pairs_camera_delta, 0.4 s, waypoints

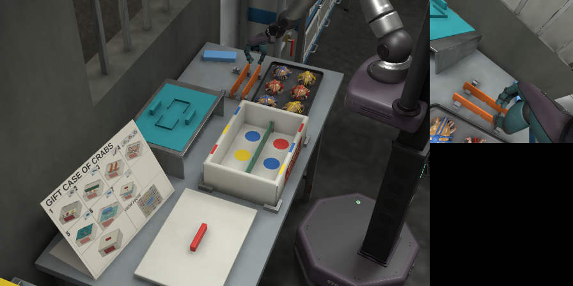R 165 -338 2229, -1 73 69, -92 -27 28, 21, tips 15 29 124, 24 65 126, 6 64 125, -10 40 66, -21 39 59. Base. Camera 1429, 0 -73 -69

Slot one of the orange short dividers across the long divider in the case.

position x=+1 y=+0 z=+30 rotation rx=+0.1 ry=+0.0 rz=+0.0 grip=+1 thumb thumb_x=+0 thumb_y=+0 thumb_z=+0 index index_x=+0 index_y=+0 index_z=+0 middle middle_x=+0 middle_y=+1 middle_z=+0 ring ring_x=+0 ring_y=+0 ring_z=+0 little little_x=-1 little_y=+0 little_z=+0
